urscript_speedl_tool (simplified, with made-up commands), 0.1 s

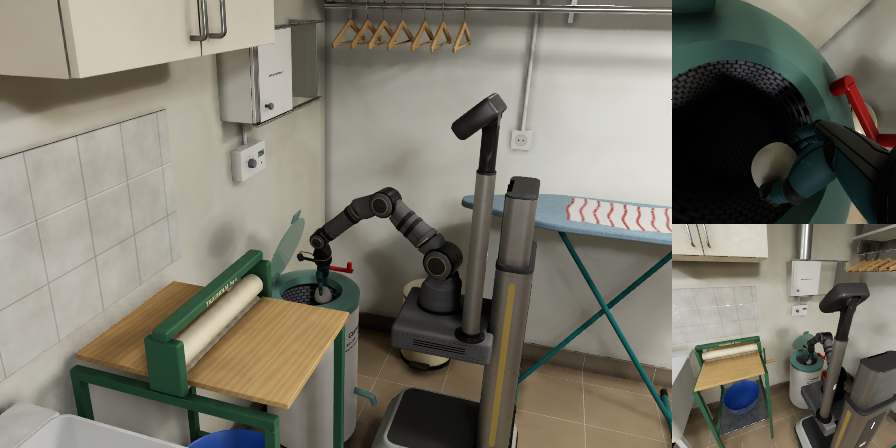R -45 1052 1957, 1 85 -52, 15 51 84, 47, tips 13 9 104, 17 69 105, 3 69 105. Camera 1683, 0 37 93, 100 -1 0

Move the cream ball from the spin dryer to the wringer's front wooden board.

speedl(in_tool([-0.069, -0.153, -0.156, 0.00, 0.00, 0.00]), a=5)
rq_move(153)
set_thumb([0.000, 0.000, 0.000])
set_index([0.000, 0.000, 0.000])
set_middle([0.000, 0.000, 0.000])
